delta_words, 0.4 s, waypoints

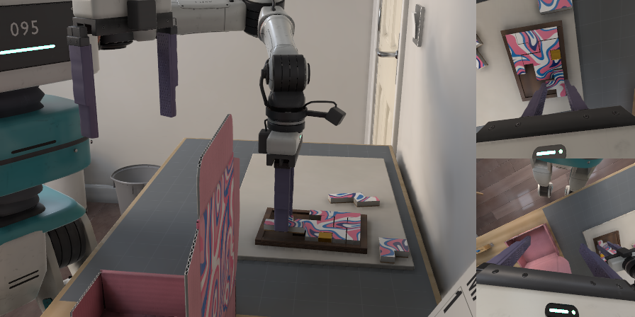R -148 210 806, 0 100 0, 64 0 77, 128. L 79 442 987, -1 100 0, -19 0 -98, 46. Base. Camera 491, 0 32 95, 100 0 0

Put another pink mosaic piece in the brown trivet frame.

L down 3 tipaway 0 close 5 B500500500
